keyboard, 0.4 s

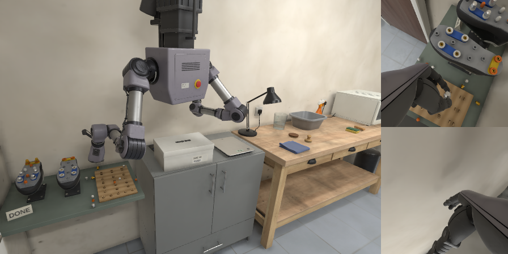R 71 246 1612, 50 -68 53, -87 -41 28, 96, tips 15 -12 123, 26 105 124, 5 106 125, -16 106 122, -40 102 103. L -521 610 1119, -18 61 77, 17 -75 64, 5, tips 15 -32 124, 22 -60 126, 5 -44 66, -12 -41 59, -28 -39 54. Base. Camera 813, 1 34 94, 100 -3 0

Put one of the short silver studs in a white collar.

L> a61 r6 s53 k21 q8 j18 x5
